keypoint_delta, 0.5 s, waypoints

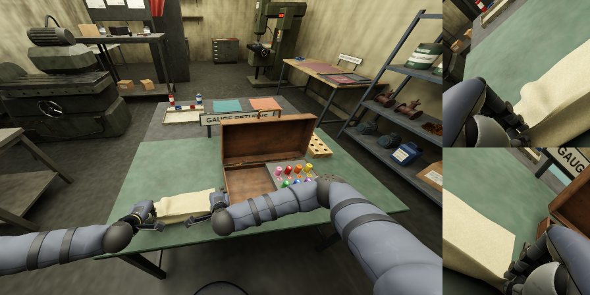R -26 621 300, -2 99 13, -13 -14 98, 0, tips 14 35 124, 21 48 125, 4 47 125, -12 47 122, -28 49 109. L -281 621 265, -2 99 13, 14 14 -98, 0, tips 16 -32 124, 21 -48 125, 4 -46 125, -12 -47 122, -27 -91 109. Base. Head 0 42. Camera 682, 0 67 74, 100 0 0

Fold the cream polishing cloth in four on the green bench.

R504538463502500504500497513t501496500i500512502m500510500r499515501l499512501 L504538463500500501498496515t499502499i501488501m500490499r499482502l500511502 B500500500 E501500
